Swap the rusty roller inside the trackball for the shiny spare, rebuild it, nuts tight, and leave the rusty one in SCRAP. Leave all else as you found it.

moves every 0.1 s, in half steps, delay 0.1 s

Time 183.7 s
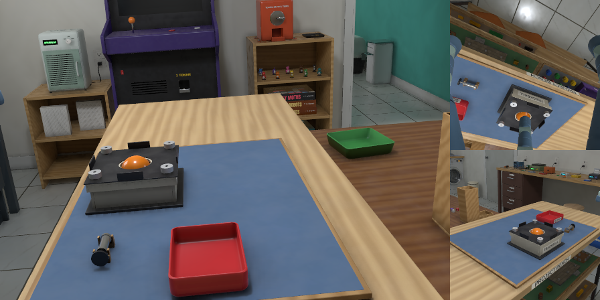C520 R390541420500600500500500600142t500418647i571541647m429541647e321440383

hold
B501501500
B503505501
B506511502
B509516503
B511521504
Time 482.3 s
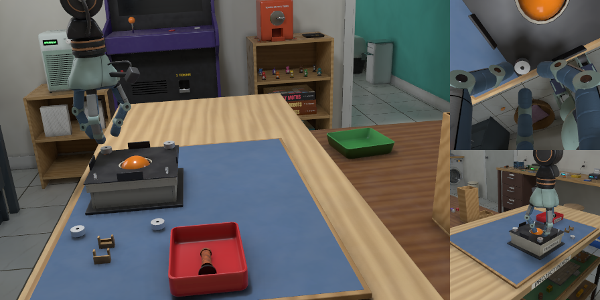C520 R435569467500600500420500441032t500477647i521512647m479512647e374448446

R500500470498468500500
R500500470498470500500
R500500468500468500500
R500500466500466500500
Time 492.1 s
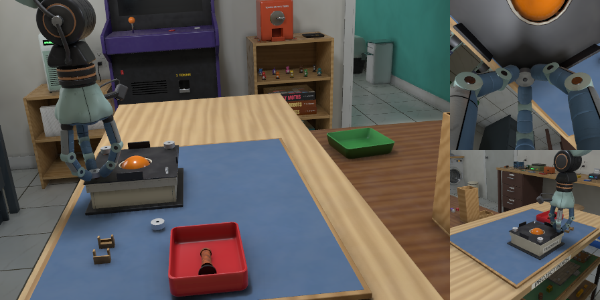C520 R438576438500600499538499407016t500484646i514508647m486508646e378450438

R500500502502610500500
R500500500500610500500
R500500500500610500500
R500500500500610498500
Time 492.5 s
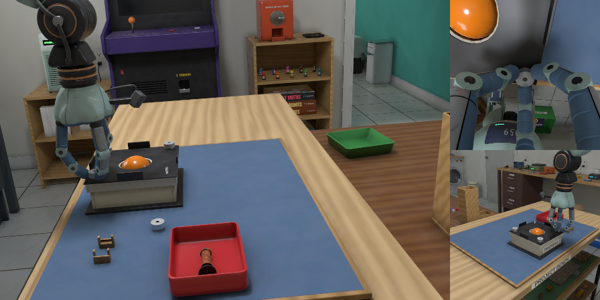C520 R438576438500600499457499410016t500484646i515508647m486508646e378450438

R500500500500610498500
R500500500502602500500
R500500500502564500500
R500500500500524500500
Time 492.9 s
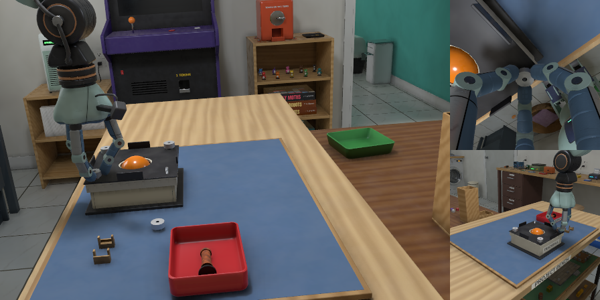C520 R438576438500600499405500469016t500484646i514507647m486508646e378450438

hold
hold
R500500500500496500500t500507497i492495496m506494497
R500500500500488500500t500502499i497498499m502498499
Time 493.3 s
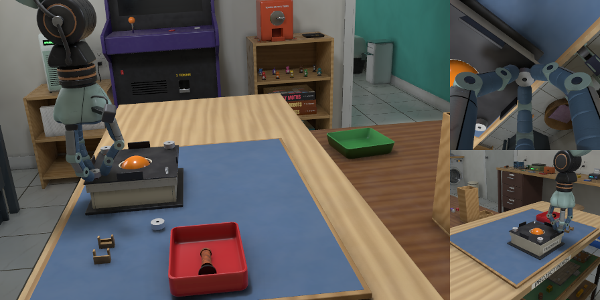C520 R438576438500600499402500479016t500484646i514507647m486508646e378450438

R500500500500452500500t500499500i501500500m499501500
R500500500500412500500t500497500i503501500m497502500
R500502500498396500500t500496500i504501500m497502500
R500500500498394500500
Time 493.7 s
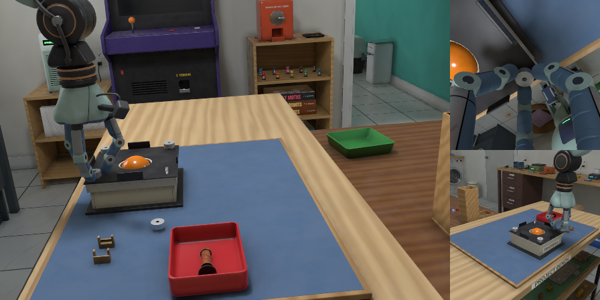C520 R438576438500600499416500446020t500482647i516509647m485508647e378450438

R500500502500392500500t500499500i502502500m498501500
R500500500500390500500m499501500
R500500500500392500500
R500500500500394500500
